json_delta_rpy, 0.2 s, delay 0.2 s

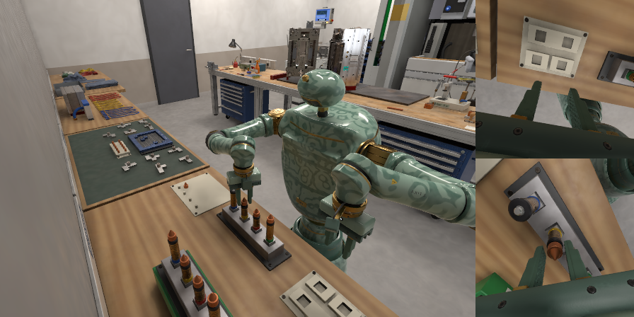R 446 -22 131, 0 1 -100, -94 35 0, 29. L 424 339 208, 0 -1 -100, 1 -100 1, 40. Base. Camera 865 565 700, -49 -73 -48, -82 57 -2

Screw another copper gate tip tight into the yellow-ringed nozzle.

{"right": {"position": {"x": 0.0, "y": -0.6, "z": 0.2}, "rotation": {"roll": 0.0, "pitch": 0.0, "yaw": 0.2}, "grip": 0.00}}
